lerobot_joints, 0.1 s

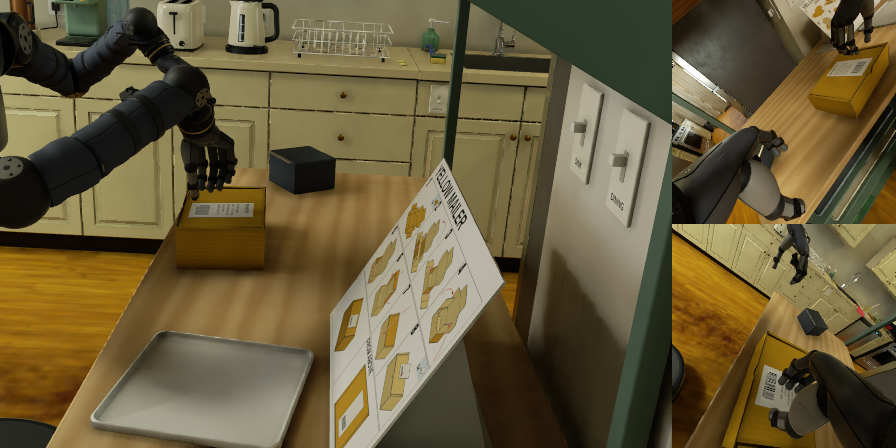R joints 68 34 -58 98 88 -76 -24, 520 -58 987, 0 0 -100, 16 99 0, 34, tips 15 22 124, 21 71 125, 4 72 125, -12 72 122, -28 74 109. L joints 7 66 13 134 71 -81 19, 426 310 1024, 8 -3 -100, -94 34 -9, 70, tips 15 -5 125, 24 -89 126, 6 -89 126, -10 -40 66, -22 -39 60. Torso joints 679. Base. Camera 752 -1356 1425, 1 94 -35, 100 1 5
{"right_j1.pos": 67.5, "right_j2.pos": 33.7, "right_j3.pos": -58.1, "right_j4.pos": 97.6, "right_j5.pos": 88.3, "right_j6.pos": -76.5, "right_j7.pos": -24.1, "right_grip.pos": 35, "right_thumb_x.pos": 15.3, "right_thumb_y.pos": 22.3, "right_thumb_z.pos": 124.3, "right_index_x.pos": 20.5, "right_index_y.pos": 70.9, "right_index_z.pos": 124.9, "right_middle_x.pos": 4.1, "right_middle_y.pos": 71.7, "right_middle_z.pos": 125.4, "right_ring_x.pos": -12.5, "right_ring_y.pos": 72.1, "right_ring_z.pos": 121.8, "right_little_x.pos": -27.9, "right_little_y.pos": 74.2, "right_little_z.pos": 108.8, "left_j1.pos": 7.0, "left_j2.pos": 65.7, "left_j3.pos": 12.9, "left_j4.pos": 134.3, "left_j5.pos": 70.7, "left_j6.pos": -81.4, "left_j7.pos": 19.0, "left_grip.pos": 73, "left_thumb_x.pos": 15.3, "left_thumb_y.pos": -4.6, "left_thumb_z.pos": 124.8, "left_index_x.pos": 23.5, "left_index_y.pos": -89.2, "left_index_z.pos": 125.6, "left_middle_x.pos": 6.1, "left_middle_y.pos": -89.3, "left_middle_z.pos": 125.6, "left_ring_x.pos": -10.0, "left_ring_y.pos": -40.3, "left_ring_z.pos": 65.8, "left_little_x.pos": -21.7, "left_little_y.pos": -39.5, "left_little_z.pos": 59.5, "t1.pos": 679.0, "forward.pos": 0.0, "left.pos": 0.0, "turn_left.pos": 0.0}

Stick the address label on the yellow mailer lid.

{"right_j1.pos": 66.3, "right_j2.pos": 39.2, "right_j3.pos": -55.6, "right_j4.pos": 101.7, "right_j5.pos": 87.8, "right_j6.pos": -74.7, "right_j7.pos": -19.7, "right_grip.pos": 59, "right_thumb_x.pos": 15.3, "right_thumb_y.pos": 7.2, "right_thumb_z.pos": 124.3, "right_index_x.pos": 20.5, "right_index_y.pos": 86.1, "right_index_z.pos": 124.9, "right_middle_x.pos": 4.1, "right_middle_y.pos": 85.9, "right_middle_z.pos": 125.5, "right_ring_x.pos": -12.5, "right_ring_y.pos": 86.3, "right_ring_z.pos": 121.8, "right_little_x.pos": -27.9, "right_little_y.pos": 88.3, "right_little_z.pos": 108.3, "left_j1.pos": 7.3, "left_j2.pos": 65.9, "left_j3.pos": 12.6, "left_j4.pos": 134.7, "left_j5.pos": 70.7, "left_j6.pos": -81.5, "left_j7.pos": 19.4, "left_grip.pos": 72, "left_thumb_x.pos": 15.4, "left_thumb_y.pos": -4.7, "left_thumb_z.pos": 124.8, "left_index_x.pos": 23.5, "left_index_y.pos": -89.4, "left_index_z.pos": 125.6, "left_middle_x.pos": 6.0, "left_middle_y.pos": -89.4, "left_middle_z.pos": 125.6, "left_ring_x.pos": -10.1, "left_ring_y.pos": -40.3, "left_ring_z.pos": 65.6, "left_little_x.pos": -21.7, "left_little_y.pos": -39.5, "left_little_z.pos": 59.3, "t1.pos": 679.0, "forward.pos": 0.0, "left.pos": 0.0, "turn_left.pos": 0.0}
